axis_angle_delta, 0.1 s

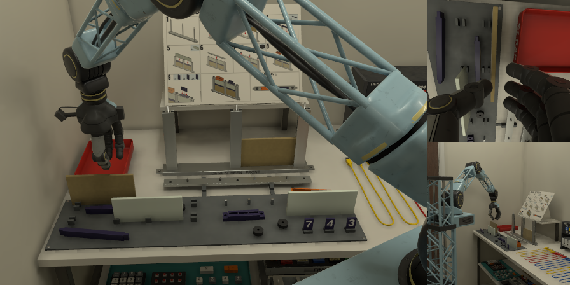R 852 278 154, 7 -4 -100, 90 -43 8, 18, tips 0 -22 176, 30 19 178, 0 19 178, -30 20 178. Base. Camera -116 449 761, 76 -39 -52, -46 -89 -1

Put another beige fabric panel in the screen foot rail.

position: 0.1 1.4 -1.6; rotation: 0.78 -0.59 0.19 0.4; gripper: 1.8; thumb: 0.0 0.0 0.0; index: 0.0 0.0 0.0; middle: 0.0 0.0 0.0; ring: 0.0 0.0 0.0
base: 0.0 0.0 0.0
